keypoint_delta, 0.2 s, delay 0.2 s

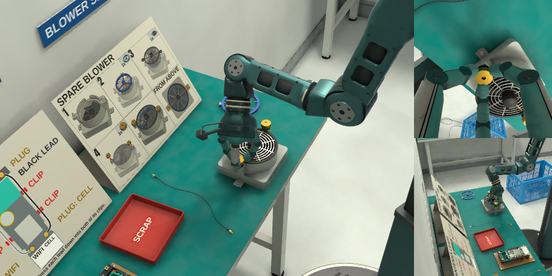R 13 983 911, -1 100 -1, 19 1 98, 20, tips 0 -17 152, 16 9 152, -17 10 152. Camera 1076, -5 70 71, 100 7 0

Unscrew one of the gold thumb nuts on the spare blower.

R500499501505500516495499488t500513494i484490491m516491491
